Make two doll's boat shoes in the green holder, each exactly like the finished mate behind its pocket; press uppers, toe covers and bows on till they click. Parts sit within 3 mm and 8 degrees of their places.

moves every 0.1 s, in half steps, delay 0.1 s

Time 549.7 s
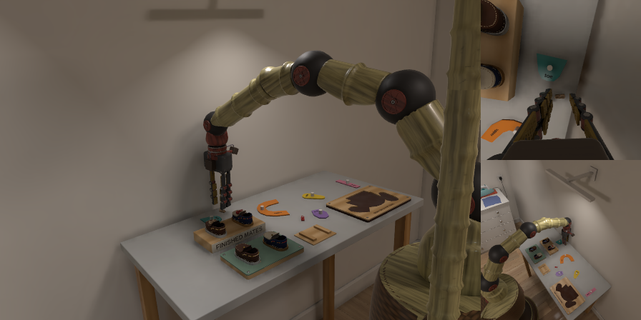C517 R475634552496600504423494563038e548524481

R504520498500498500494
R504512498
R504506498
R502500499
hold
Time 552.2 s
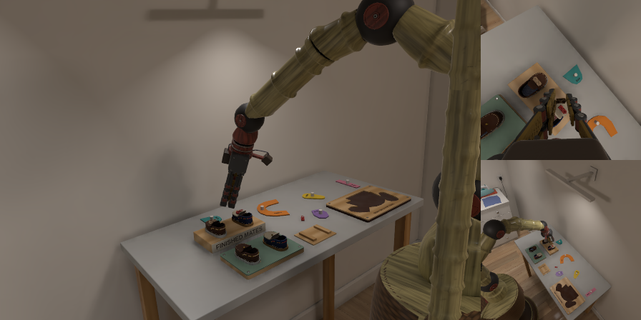C517 R486616513471593523512480597023e577495444

R526496398469566500500
R524498399466564490500
R522506403466560481500
R518514409468552476500
R514524424475540476500
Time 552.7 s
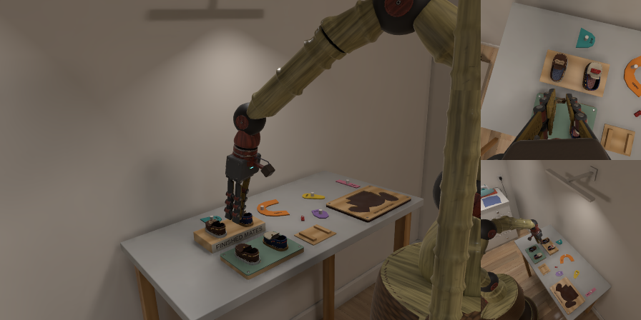C517 R493617487483598511564502577023e580492436

R512532443482530477500
R511534463489518483500
R505530482494508492500
R504520494
hold
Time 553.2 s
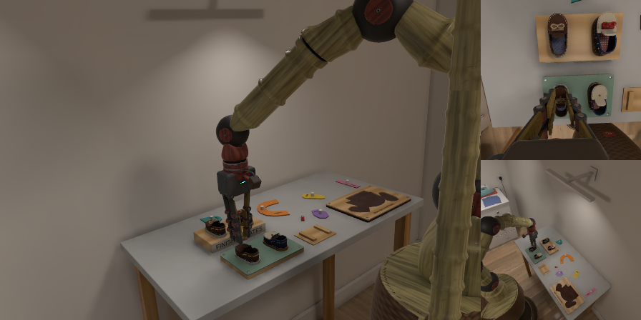C517 R495625474501600501580499560023e572495437

hold
hold
hold
R502502499500498500500
R502506499500496500500
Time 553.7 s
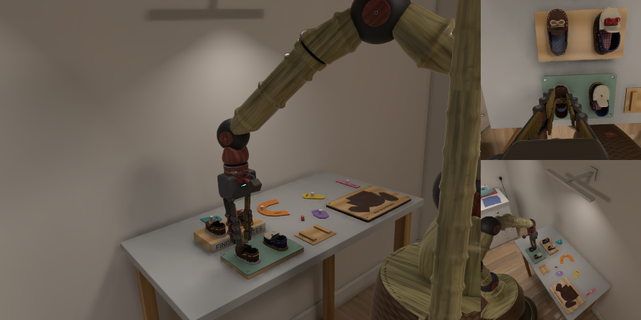C517 R495626474500600500580500560025e571495438

R502510499
R502510499
R502508499
R502506499
hold
